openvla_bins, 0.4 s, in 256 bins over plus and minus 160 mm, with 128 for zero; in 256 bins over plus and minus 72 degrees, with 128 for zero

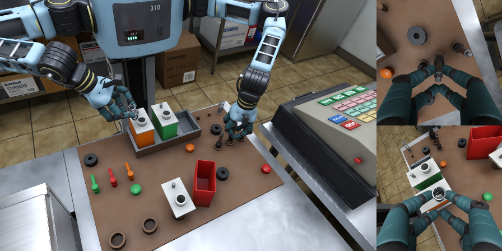R -180 -42 681, 50 45 74, -2 86 -51, 16, tips 19 -16 131, 19 16 131, -19 9 129, -19 -8 129. L 164 23 807, -9 66 75, 99 10 4, 6, tips 19 10 130, 19 -12 131, -19 -6 128, -19 5 128. Base. Camera 703, 9 -65 -75

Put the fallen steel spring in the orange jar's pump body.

138 126 133 117 119 116 4 128 125 130 128 132 129 128 131 128 128 125 129 128 128 128 128 128 128 0 128 128 128 128 128 128 128 128 128 128 128 128 128 128 128
